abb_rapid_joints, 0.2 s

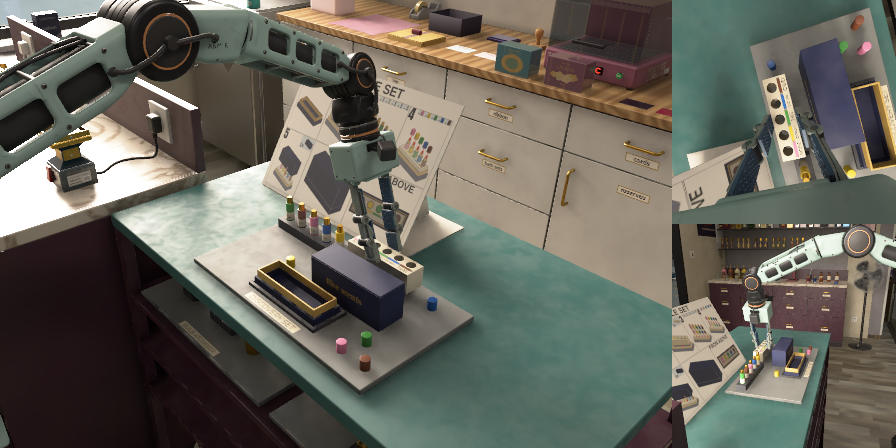R joints -9 64 -1 51 -19 67 -78, 702 6 82, 3 -32 -95, -100 -8 -1, 39. Torso joints 421. Camera 90 -673 645, 52 69 -50, 80 -60 1
MoveAbsJ [-8.7,63.9,-1.1,51.1,-19.3,67.1,-78.3], vmax, fine, tool0;
g_MoveTo 38.9;
Set_torso [421.2];

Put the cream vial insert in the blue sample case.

MoveAbsJ [-8.8,59.1,-0.9,53.2,-19.1,69.8,-79.0], vmax, fine, tool0;
g_MoveTo 36.5;
